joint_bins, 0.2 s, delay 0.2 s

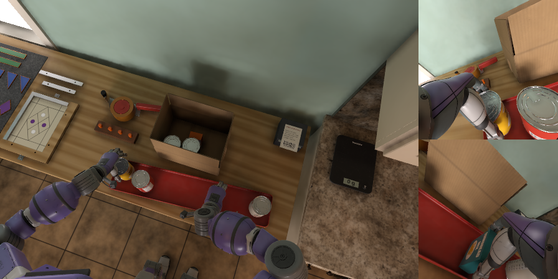R joints 96 31 -126 111 31 -66 104, 436 -106 97, 0 -11 -99, 100 1 0, 95, tips 15 -8 124, 21 102 126, 4 101 125, -13 102 121. L joints 23 60 -33 110 31 -57 60, 439 298 103, 4 -15 -99, -97 -25 0, 92, tips 15 7 124, 21 -101 126, 4 -100 126, -13 -101 121. Torso joints 534. Base. Camera 281 -128 1219, 33 10 -94, 31 -95 1

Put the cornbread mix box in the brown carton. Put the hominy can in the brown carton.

128 128 128 128 128 128 128 221 128 134 128 128 124 128 128 122 128 128 121 128 128 128 128 128 128 128 128 214 128 121 128 128 134 128 128 134 128 128 135 128 128 128 128 128
